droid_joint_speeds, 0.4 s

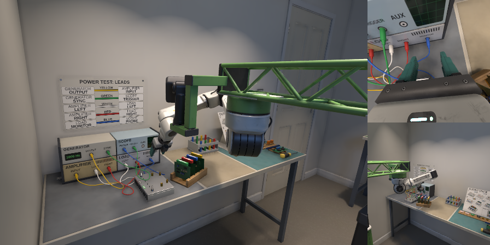R joints 39 109 -104 118 -121 64 92, 835 91 119, 62 0 -78, 0 -100 0, 57. Torso joints 336. Base. Camera -114 539 548, 82 -53 -24, -54 -84 4

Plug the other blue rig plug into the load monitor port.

[0.27, -0.01, 0.68, 0.30, 0.35, 0.49, -0.20, 0.37, -0.003, 0.000, 0.000, 0.000]
